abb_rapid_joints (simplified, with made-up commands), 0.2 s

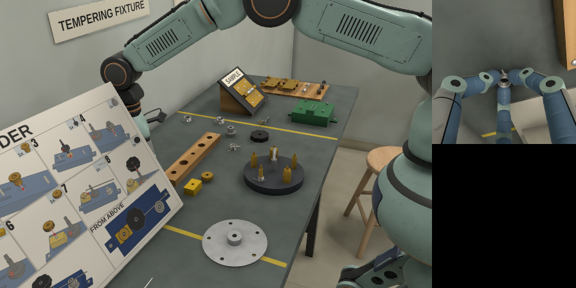R joints -17 55 59 1 59 -112, 610 204 866, -1 5 -100, -63 78 4, 12, tips 0 -14 146, 12 7 146, -13 7 145. Torso joints 276. Base. Camera 78 790 1357, 40 -77 -49, -90 -44 -4
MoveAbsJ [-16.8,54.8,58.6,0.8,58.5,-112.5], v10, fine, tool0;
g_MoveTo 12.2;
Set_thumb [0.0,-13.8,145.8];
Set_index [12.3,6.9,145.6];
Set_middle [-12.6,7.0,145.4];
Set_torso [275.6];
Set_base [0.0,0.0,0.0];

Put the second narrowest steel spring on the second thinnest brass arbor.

MoveAbsJ [-16.8,53.8,58.8,0.8,59.3,-112.5], v50, fine, tool0;
g_MoveTo 0.0;
Set_thumb [0.0,-6.9,142.6];
Set_index [2.6,1.6,140.6];
Set_middle [-3.0,1.8,140.4];
